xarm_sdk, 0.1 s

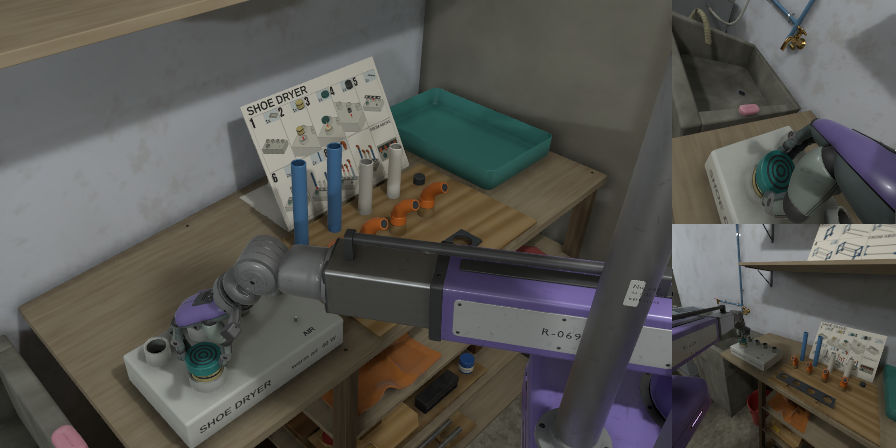R 69 715 128, 0 0 -100, 6 100 0, 51, tips 15 13 122, 24 79 123, 6 79 123, -8 28 65, -17 31 57. Base. Camera -578 339 918, 78 19 -60, 23 -97 0
arm.set_servo_cartesian([68.7, 714.7, 128.4, 179.9, -0.2, 176.8])
arm.set_gripper_position(465)
arm.move_thumb(14.9, 13.2, 122.4)
arm.move_index(24.0, 79.1, 123.2)
arm.move_middle(6.4, 79.2, 123.2)
arm.move_ring(-8.0, 28.1, 65.1)
arm.move_little(-17.0, 30.9, 56.8)
base.move(0.0, 0.0, 0.0)

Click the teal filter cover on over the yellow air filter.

arm.set_servo_cartesian([69.2, 713.3, 126.4, 180.1, -0.1, 176.8])
arm.set_gripper_position(333)
arm.move_thumb(17.0, 42.8, 114.3)
arm.move_index(21.9, 62.5, 121.3)
arm.move_middle(6.3, 61.3, 118.8)
arm.move_ring(-8.2, 28.0, 64.5)
arm.move_little(-16.5, 30.4, 58.2)
